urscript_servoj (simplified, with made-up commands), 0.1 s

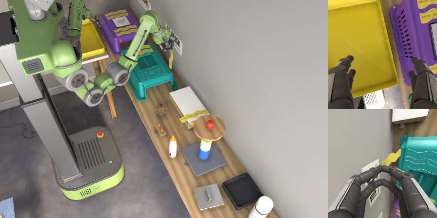R joints -21 20 62 57 125 136 -34, 639 -1 281, 51 13 -85, -86 0 -51, 0, tips 19 -5 146, 18 5 146, -18 3 145, -18 -6 145. L joints 60 -20 83 67 117 151 -138, 298 577 159, 14 24 -96, 96 -26 8, 126, tips 18 74 147, 18 -74 147, -18 -74 147, -18 74 147. Torso joints 570. Base. Camera 79 -1172 1256, 27 59 -76, 91 -41 0
right: servoj([-0.3597, 0.3548, 1.0772, 0.9887, 2.1894, 2.3800, -0.6012])
right: rq_move(255)
right: set_thumb([0.019, -0.005, 0.146])
right: set_index([0.018, 0.005, 0.146])
right: set_middle([-0.018, 0.003, 0.145])
right: set_ring([-0.018, -0.006, 0.145])
left: servoj([1.0558, -0.3430, 1.4469, 1.1650, 2.0502, 2.6405, -2.4027])
left: rq_move(0)
left: set_thumb([0.018, 0.074, 0.147])
left: set_index([0.018, -0.074, 0.147])
left: set_middle([-0.018, -0.074, 0.147])
left: set_ring([-0.018, 0.074, 0.147])
set_torso([0.570])
set_base([0.000, 0.000, 0.0000])

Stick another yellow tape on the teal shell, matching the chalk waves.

right: servoj([-0.4425, 0.3979, 1.0156, 0.9734, 2.1770, 2.3438, -0.5129])
right: set_thumb([0.019, 0.028, 0.123])
right: set_index([0.018, -0.038, 0.110])
right: set_middle([-0.018, -0.039, 0.109])
right: set_ring([-0.018, 0.036, 0.112])
left: servoj([1.0556, -0.3454, 1.4499, 1.1652, 2.0491, 2.6425, -2.4040])
